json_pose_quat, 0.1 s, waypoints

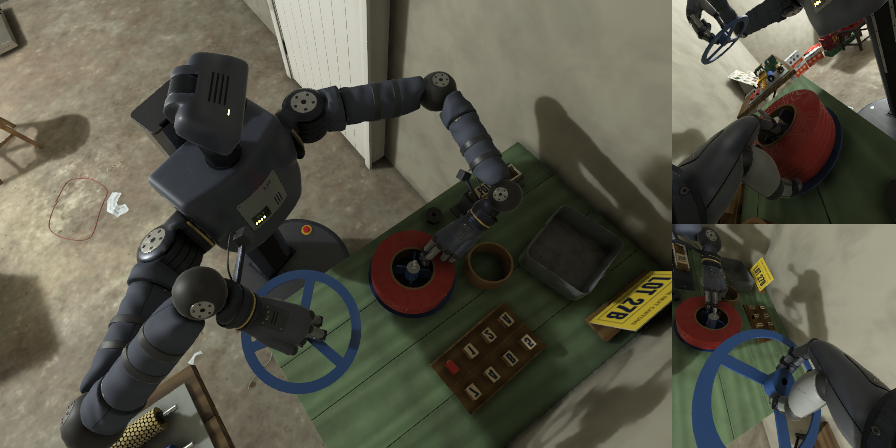R 403 -168 334, 0 0 -100, 91 41 0, 33, tips 16 21 124, 24 69 125, 6 70 125, -10 43 56, -22 42 51. L 497 194 78, -8 -26 -96, 29 92 -27, 62, tips 15 -8 124, 23 -86 126, 6 -85 126, -10 -42 59, -22 -41 53. Base. Camera 582 -183 1046, -32 27 -91, 77 63 -9
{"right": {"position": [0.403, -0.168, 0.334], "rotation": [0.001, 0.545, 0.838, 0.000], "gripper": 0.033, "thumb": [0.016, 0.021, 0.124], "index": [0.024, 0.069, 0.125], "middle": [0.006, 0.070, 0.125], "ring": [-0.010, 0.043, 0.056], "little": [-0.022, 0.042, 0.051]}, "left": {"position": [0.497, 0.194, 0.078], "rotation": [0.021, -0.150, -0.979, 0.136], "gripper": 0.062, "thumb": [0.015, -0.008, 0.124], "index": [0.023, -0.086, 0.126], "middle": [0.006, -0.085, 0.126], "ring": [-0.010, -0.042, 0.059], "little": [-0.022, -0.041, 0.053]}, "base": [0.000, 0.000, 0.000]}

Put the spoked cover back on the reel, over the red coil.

{"right": {"position": [0.413, -0.127, 0.314], "rotation": [0.000, 0.541, 0.841, 0.000], "gripper": 0.019, "thumb": [0.016, 0.046, 0.117], "index": [0.022, 0.054, 0.121], "middle": [0.006, 0.060, 0.122], "ring": [-0.011, 0.043, 0.056]}, "left": {"position": [0.497, 0.193, 0.124], "gripper": 0.059, "thumb": [0.015, -0.010, 0.124], "index": [0.024, -0.084, 0.126], "middle": [0.006, -0.084, 0.126], "ring": [-0.010, -0.041, 0.063], "little": [-0.022, -0.040, 0.056]}, "base": [0.000, 0.000, 0.001]}
